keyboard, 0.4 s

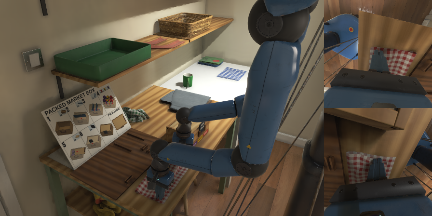R 99 789 957, 0 100 0, 98 0 -17, 1. L -3 790 721, 0 100 1, -86 -1 52, 2. Base. Camera 815, 0 48 88, 100 0 0

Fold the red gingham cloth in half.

R> d3 f3 s2 z15 L> d1 f2 s1 z11
